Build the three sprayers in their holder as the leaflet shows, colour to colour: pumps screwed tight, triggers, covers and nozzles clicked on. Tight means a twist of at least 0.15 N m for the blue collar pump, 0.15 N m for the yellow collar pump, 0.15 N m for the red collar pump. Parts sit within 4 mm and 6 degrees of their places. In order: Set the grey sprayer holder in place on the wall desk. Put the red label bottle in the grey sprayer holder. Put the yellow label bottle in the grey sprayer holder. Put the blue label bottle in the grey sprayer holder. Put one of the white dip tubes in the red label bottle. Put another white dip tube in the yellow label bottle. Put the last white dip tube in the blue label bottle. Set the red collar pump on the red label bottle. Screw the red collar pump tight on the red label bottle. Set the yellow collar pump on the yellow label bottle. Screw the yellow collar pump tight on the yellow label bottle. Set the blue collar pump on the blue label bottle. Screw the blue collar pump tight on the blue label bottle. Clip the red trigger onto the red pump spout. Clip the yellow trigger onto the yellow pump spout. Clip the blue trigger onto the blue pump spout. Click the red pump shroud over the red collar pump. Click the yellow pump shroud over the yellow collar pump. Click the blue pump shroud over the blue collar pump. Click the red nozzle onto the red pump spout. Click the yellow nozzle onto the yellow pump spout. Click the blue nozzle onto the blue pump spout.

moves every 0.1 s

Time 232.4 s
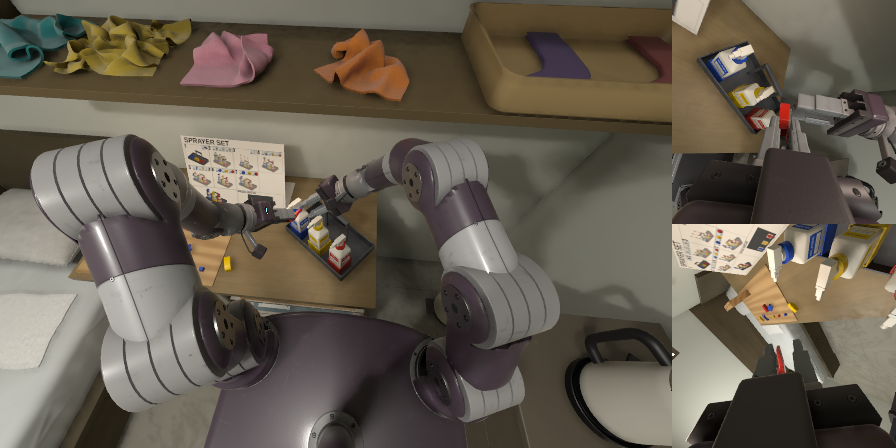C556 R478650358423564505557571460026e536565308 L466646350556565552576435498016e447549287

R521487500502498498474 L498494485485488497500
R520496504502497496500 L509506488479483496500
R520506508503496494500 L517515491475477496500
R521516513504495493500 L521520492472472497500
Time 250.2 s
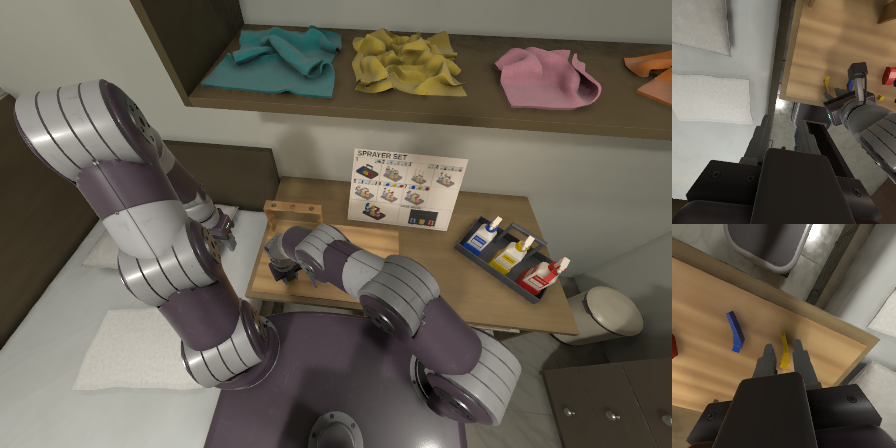C556 R458720333500600500413500452026e494613303 L419665335500600501599500490035e436546304

R501518499500500500500
R501514499
R501508499
R501504499
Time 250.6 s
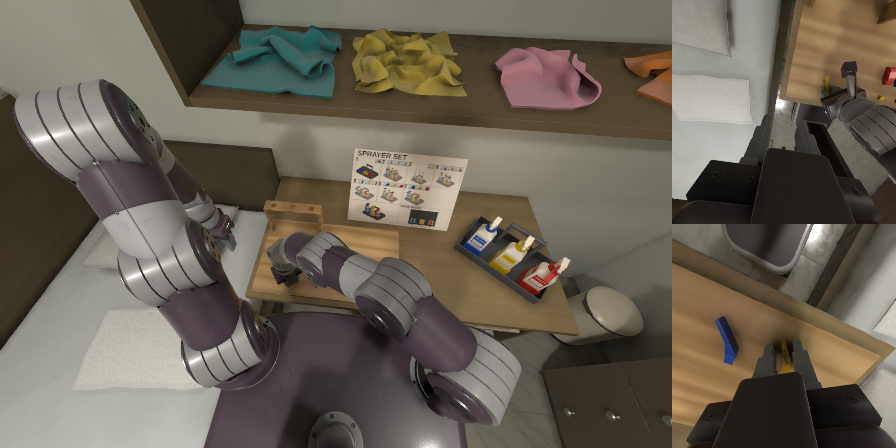C556 R458727333500600500412500452026e494619303 L419665335500600501599500490035e436546304

R500501499
hold
hold
R501499499
R501499499500500500474
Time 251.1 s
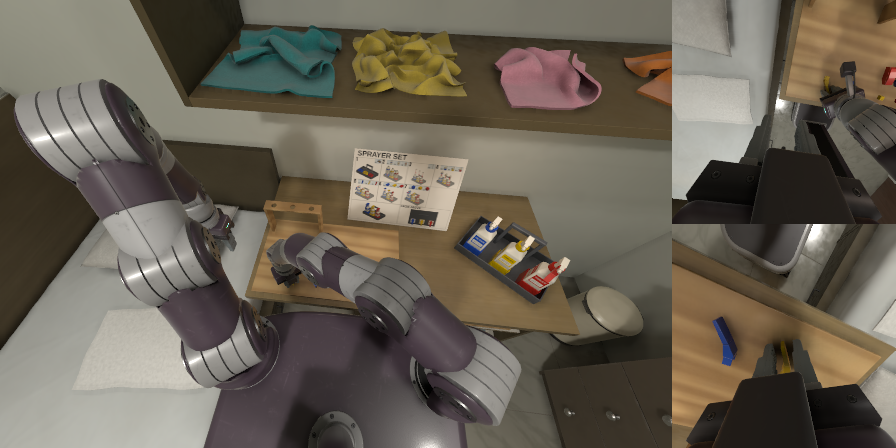C556 R458728333500600500412500452026e494620303 L419665335500600501599500490035e436546304

hold
hold
hold
R501497499 L502499499
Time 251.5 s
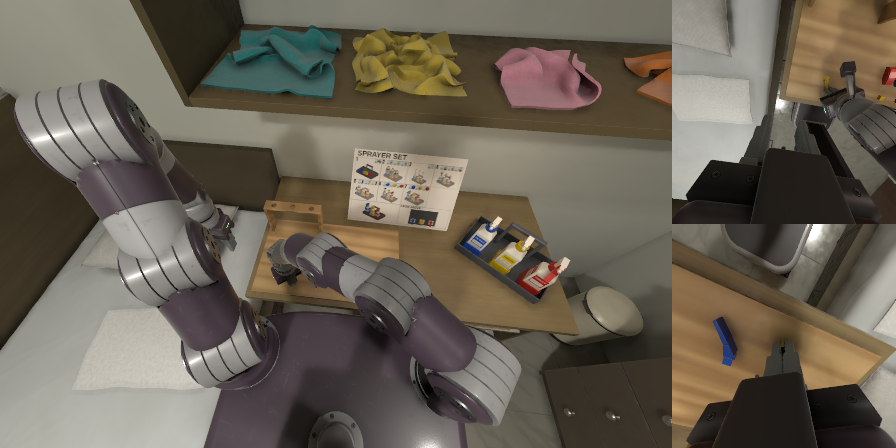C556 R458728333500600500412500452005e494620303 L419665335500600501599500490035e436546304

R501488499 L507497499500500498500
R502479498500502500500 L514495499501501496500
R506474493497509499500 L521493499501501494500
R512474486494518498500 L525492499501501493500
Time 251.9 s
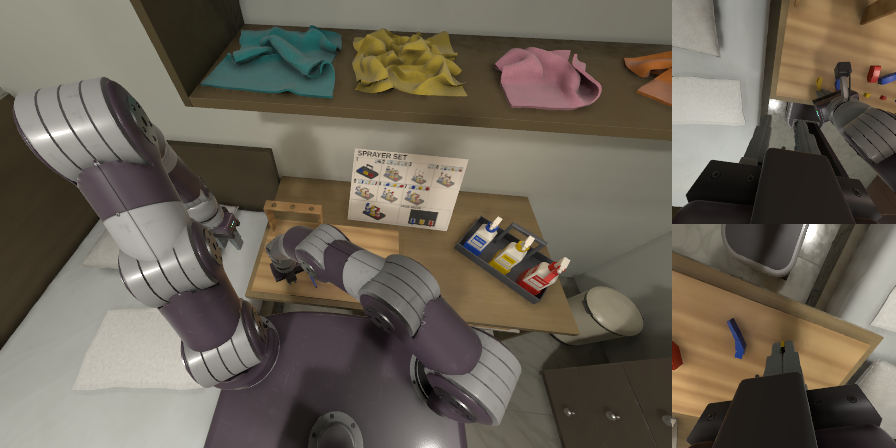C556 R460719331500600497408499460005e494612303 L426663335507600501599494488035e438545303

R519475479491530497500 L526492499501501493500
R525475472487540496500 L526492499501501492500
R525476470486545494500 L527491500502501492500
R523477471486546493500 L527491500502501492500
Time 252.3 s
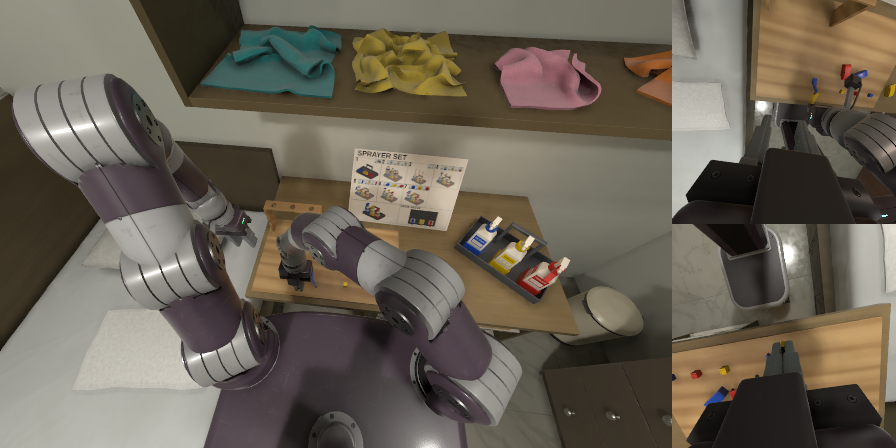C556 R469709320499598480402503520005e499598303 L437660336517598503598483487035e441543301

R520477473486547493500 L526492499501501492500
R518477475485547492500 L526492499501501492500
R515477478485546491500 L526491499501501492500
R513477481485546491500 L526491500502501492500
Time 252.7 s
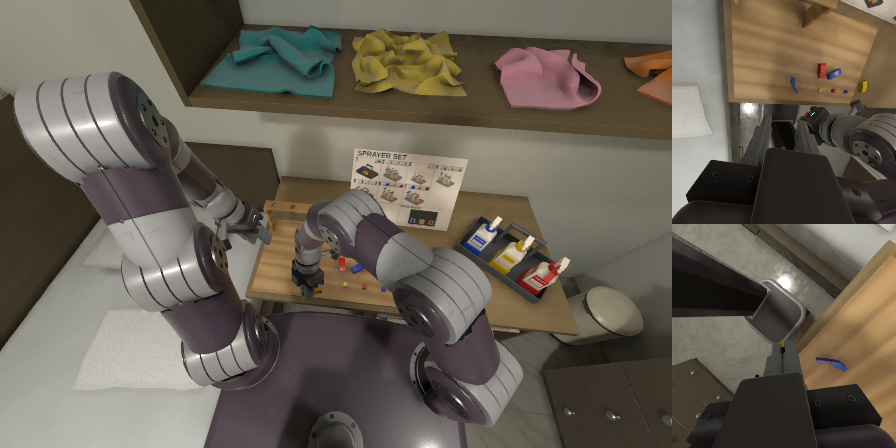C556 R477699310490593463440523576005e505588304 L448656336528596504595473485035e444542300

R512477484485546491500 L527491500502501492500
R510477487485546490500 L526491499501500492500
R509477490485546490500 L526491499501501492500
R508478494485546491500 L526491499502501492500
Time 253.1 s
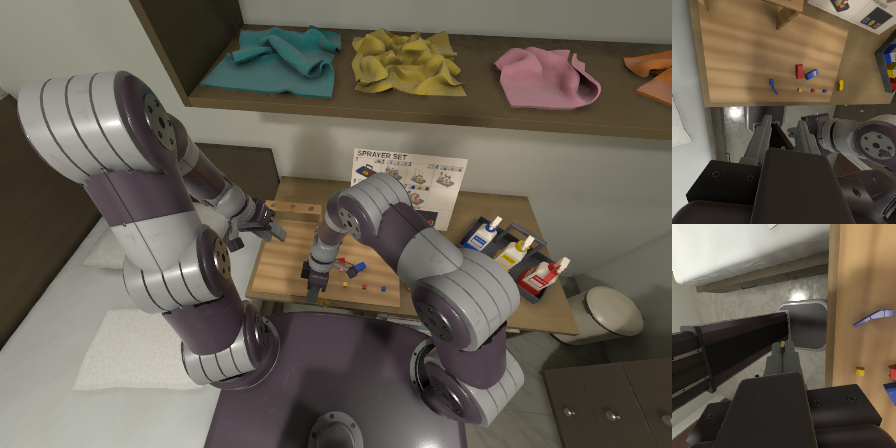C556 R481689305473586457506546588005e513579305 L460653337539592506591462483035e446541298

R507478498484545492500 L527491499502501491500
R507478502483544493500 L526491499502501492500
R508479506484544493500 L526491499502501492500
R509479510484544494500 L526491499501501492500
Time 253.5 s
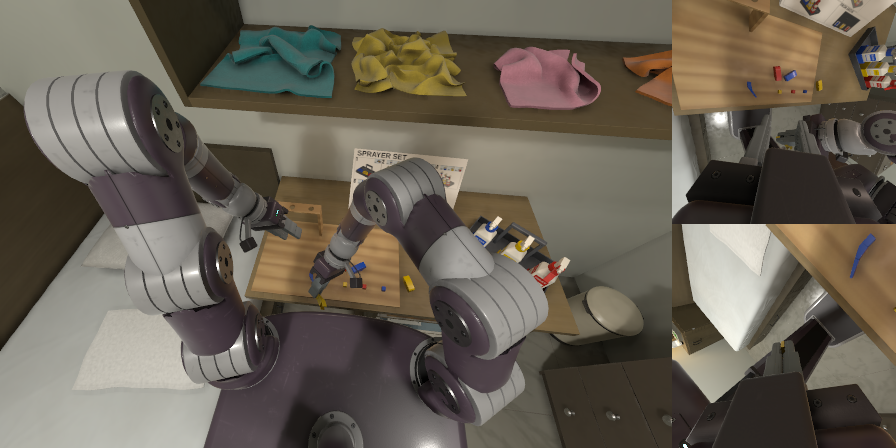C556 R484680307454580462563560549005e522572305 L471650337550586508586453480035e449540297

R510479515484543495500 L526490499501501492500
R512479519484543497500 L526490499502500492500e505501496
R515479524485543499500 L526491499502500492500
R518478528486542500500 L526491499502501492500
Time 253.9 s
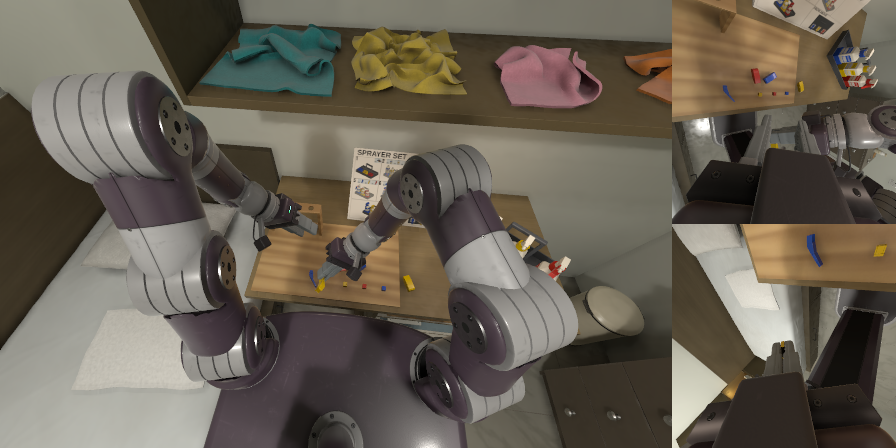C556 R489670317436574480577562484005e533565304 L482645337559580509580444478035e452539296

R524477532487542501500 L526490499502501492500
R530477536489541502500 L525490499502501492500
R536476538493538504500 L525491499502501492500
R540476538496534504500 L524491499502500492500
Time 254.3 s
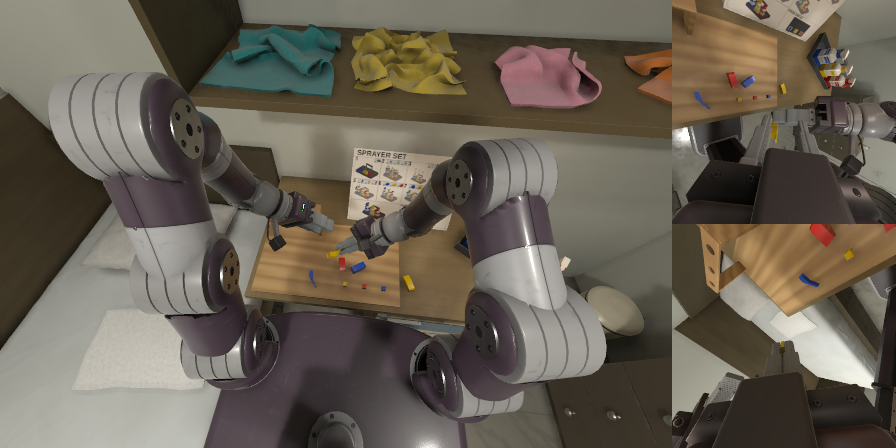C556 R503659334429570511548559435005e545558299 L493642338568573510573436475035e454540297

R536480531499525503500 L520492499501500493500
R528485521502515501500 L515494499501501495500
R515492511502507499500 L508496499
hold
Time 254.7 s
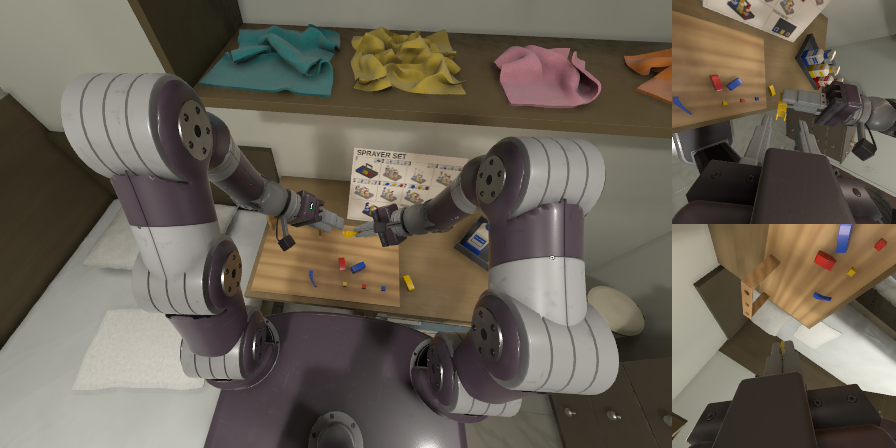C556 R513654342432569525533560427005e551554295 L498640338572569511569432474035e456540297

hold
hold
hold
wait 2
R499499498
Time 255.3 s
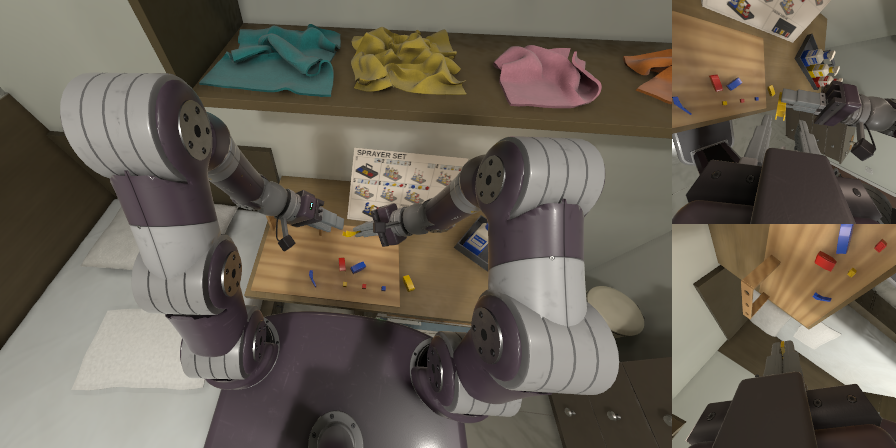C556 R513654342432569525534560427005e551554295 L498640338572569511569432474035e456540297

hold
hold
hold
B500498500
B500493500
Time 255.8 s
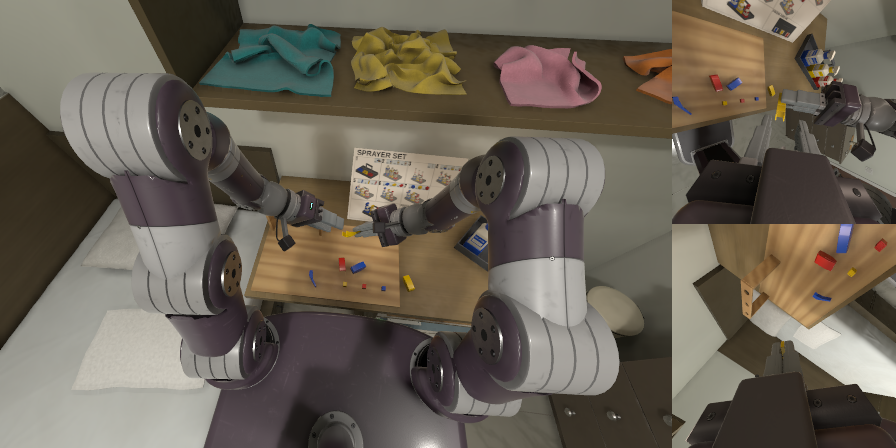C556 R513654342432569525534560427005e552554295 L498640338572569511569432474035e456540297

B500486500
B500479500
L504499498500500500500 B500472500
B500465500
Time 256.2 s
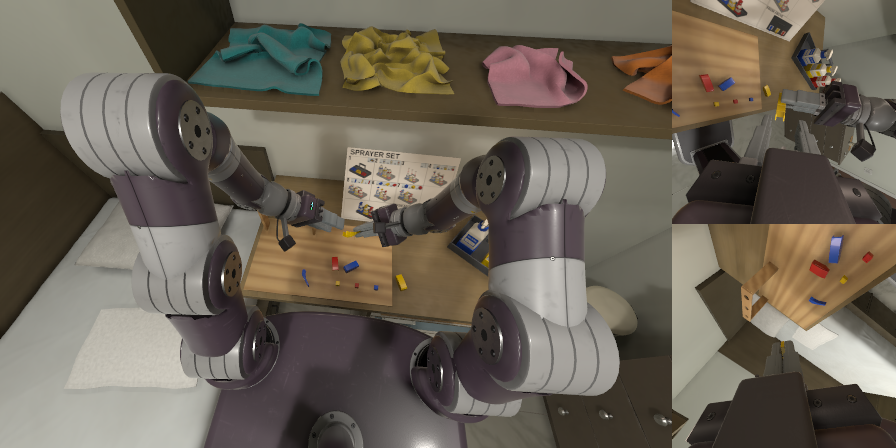C556 R513654342432569525534560427005e553554295 L499640338572568511568432474035e457540297

B499459500
B499453500
B500448500
B500443500
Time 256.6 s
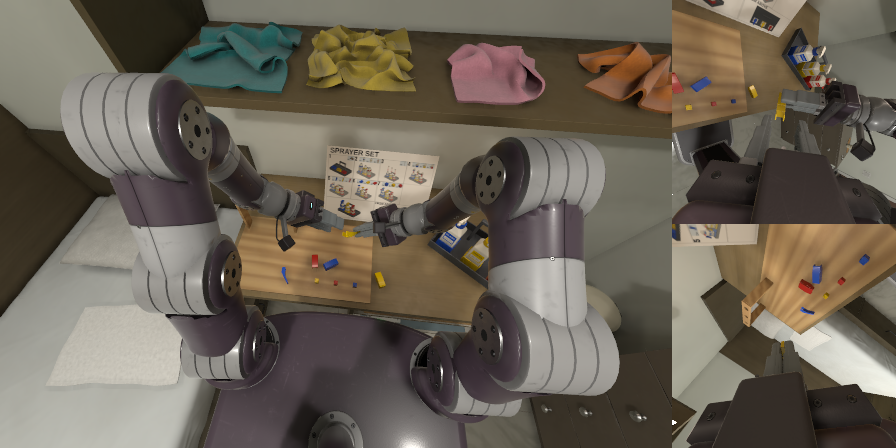C556 R513654342432569525534560427005e555554295 L499640338572568511568432474035e460540297

B499439500
B499435500
B500433499
B500431499
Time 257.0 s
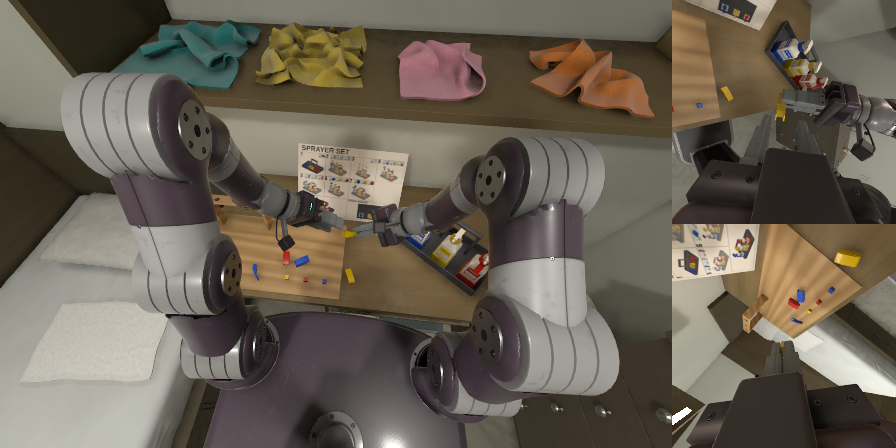C556 R513654342432569525534560427005e551554295 L498640338572568511568432474035e456540297

B499430500
B499429500
B500430500
B500431500
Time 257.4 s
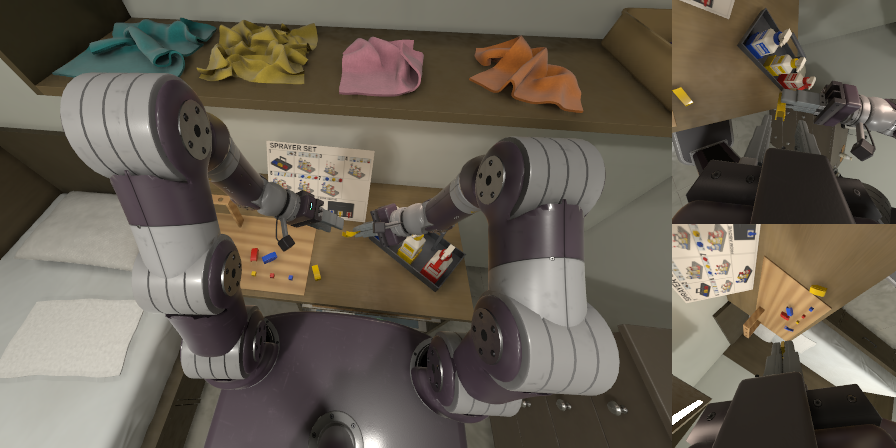C556 R513654342432569525534560427005e551554295 L498640338572568511568432474035e456540297

B499433500
B499435500
B500439500
L499499499 B500443500
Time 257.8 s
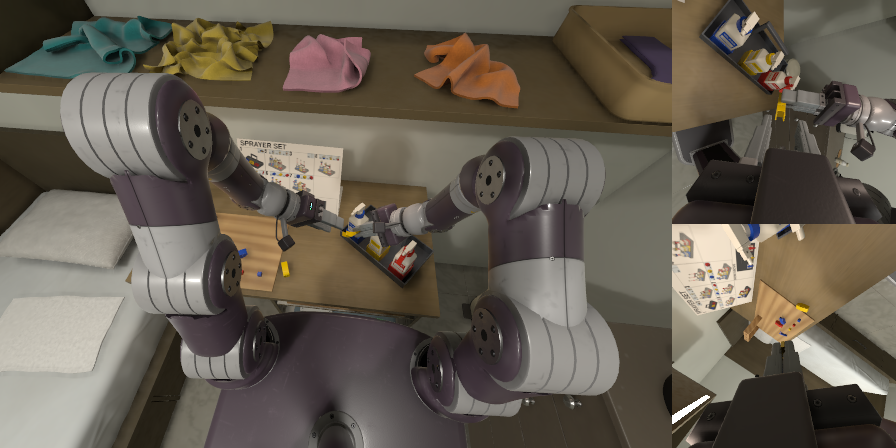C556 R513654342432569525534560427005e551554295 L498640338572568511569432474035e455540298

B499448500
B499453500
B500459500
B500465500
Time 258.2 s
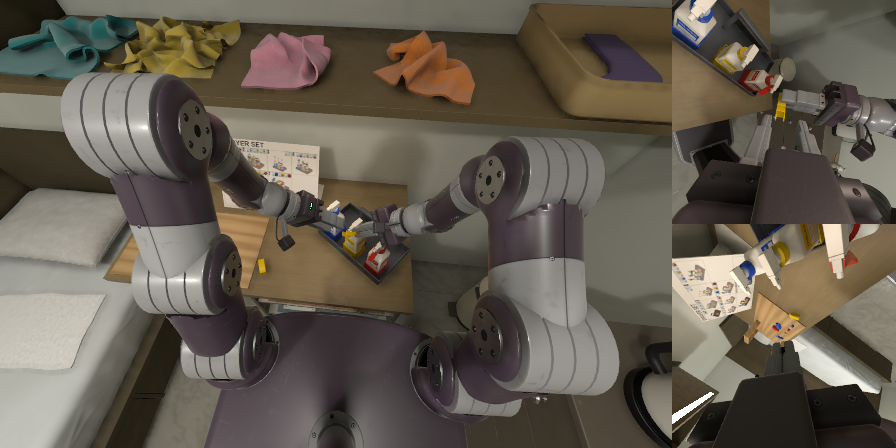C556 R512654342432569525534560427005e550554295 L498640338572569511569432474035e455540298

B500472500
B500479500
B500486500
hold
